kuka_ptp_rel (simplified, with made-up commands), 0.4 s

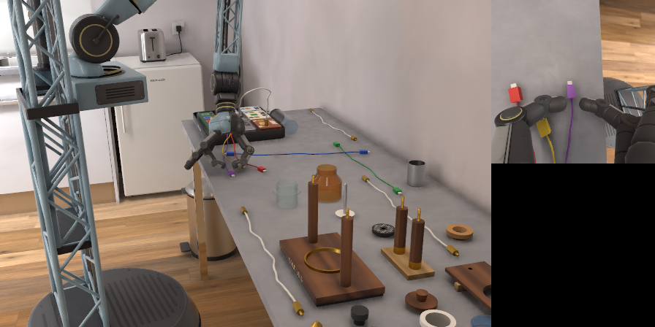R joints 6 49 -4 138 -88 27 -86, 389 -194 22, -20 -47 -86, -96 25 9, 20, tips 0 -23 158, 30 125 157, 0 20 160, -30 125 157. Torso joints 569. Base. Camera -250 -1659 599, 41 85 -33, 90 -44 -3

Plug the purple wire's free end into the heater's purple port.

PTP_REL {A1 -0.05, A2 0.47, A3 0.01, A4 -0.34, A5 -0.14, A6 -0.02, A7 0.23}
GRIP(20.0)
